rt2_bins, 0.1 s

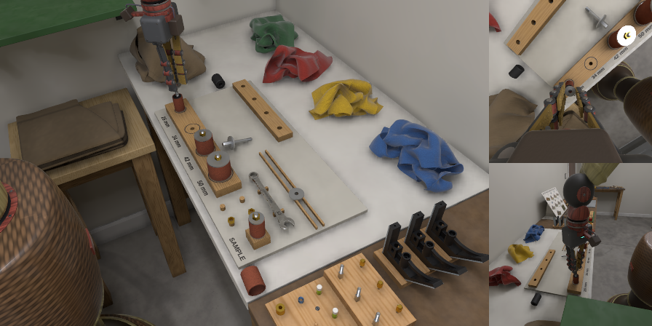R 511 231 129, 2 -1 -100, -67 -74 -1, 22. Base. Camera 310 -681 705, 27 67 -69, 90 -43 -7

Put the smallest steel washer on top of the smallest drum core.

0 128 130 126 128 128 129 223 128 128 128
